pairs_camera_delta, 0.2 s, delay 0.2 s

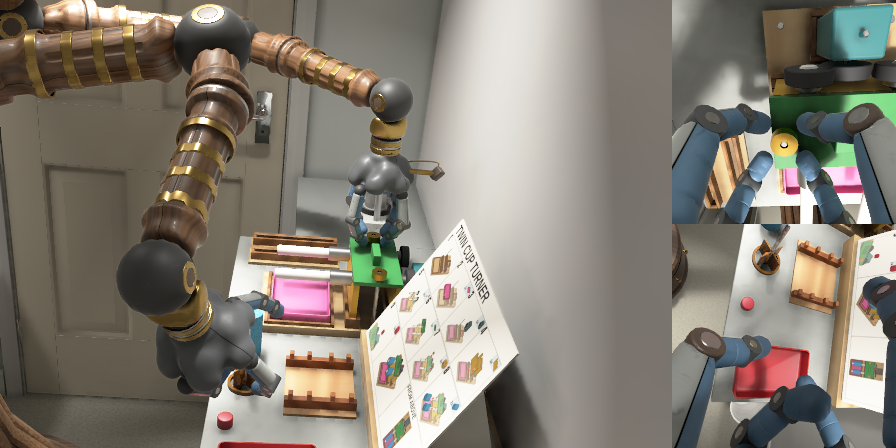R -135 209 1047, 20 54 82, 87 28 -40, 45, tips 0 -32 179, 109 0 179, 0 32 179, 26 0 113. L 78 19 1566, -9 89 44, 69 38 -62, 43, tips 0 32 178, 32 0 178, 0 -31 178, -32 1 179. Base. Camera 826, 9 -90 -43

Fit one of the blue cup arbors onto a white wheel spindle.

R: position x=+0 y=+0 z=+0 grip=+1 thumb thumb_x=+0 thumb_y=+0 thumb_z=+0 index index_x=+0 index_y=+0 index_z=+0 middle middle_x=+0 middle_y=+0 middle_z=+0 ring ring_x=+0 ring_y=+0 ring_z=+0 | L: position x=+2 y=-20 z=-9 grip=+1 thumb thumb_x=+0 thumb_y=+0 thumb_z=+0 index index_x=+1 index_y=+0 index_z=+0 middle middle_x=+0 middle_y=+0 middle_z=+0 ring ring_x=-1 ring_y=+0 ring_z=+0 | base forward=+0 left=+0 turn_left=+0.0
